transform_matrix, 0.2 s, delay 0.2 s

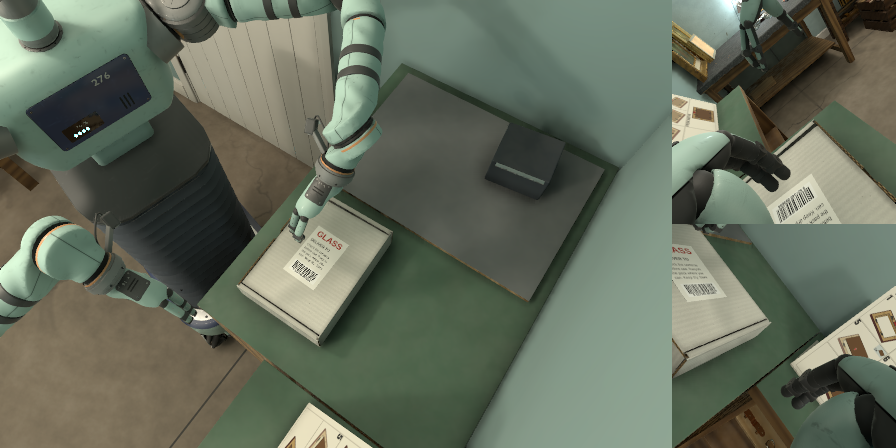R 438 -105 148, 1 0 -100, 91 42 1, 80, tips 13 -7 104, 18 85 105, 4 85 105. L 468 180 145, -14 -2 -99, -29 96 2, 63, tips 13 -2 104, 18 -77 105, 3 -78 105. Base. Camera 826 -3 925, -36 24 -90, 64 77 -5
right matrix: -0.421 0.907 0.006 0.438 0.907 0.421 0.002 -0.105 -0.001 0.006 -1.000 0.148; gripper: 0.080; thumb: 0.013 -0.007 0.104; index: 0.018 0.085 0.105; middle: 0.004 0.085 0.105
left matrix: -0.948 -0.287 -0.135 0.468 -0.287 0.958 -0.024 0.180 0.137 0.016 -0.990 0.145; gripper: 0.063; thumb: 0.013 -0.002 0.104; index: 0.018 -0.077 0.105; middle: 0.003 -0.078 0.105
base: 0.000 0.000 0.000

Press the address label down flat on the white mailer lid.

right matrix: -0.421 0.907 0.002 0.439 0.907 0.421 0.000 -0.104 0.000 0.002 -1.000 0.147; index: 0.018 0.086 0.106
left matrix: -0.929 -0.369 -0.026 0.411 -0.370 0.929 0.016 0.226 0.019 0.024 -1.000 0.197; thumb: 0.013 -0.001 0.104
